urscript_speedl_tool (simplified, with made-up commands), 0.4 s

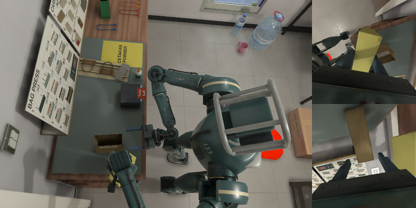R 4 1105 289, -97 20 -10, 11 0 -99, 82. L -18 960 134, 2 100 5, -85 -1 53, 50. Base. Camera 1259, 11 91 40, 99 -12 0

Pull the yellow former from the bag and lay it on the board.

right: speedl(in_tool([-0.013, 0.001, -0.003, 0.00, 0.00, 0.00]), a=5)
right: rq_move(65)
left: speedl(in_tool([0.002, -0.014, -0.005, 0.00, 0.00, 0.00]), a=5)
left: rq_move(154)
set_base([0.000, 0.000, 0.000])
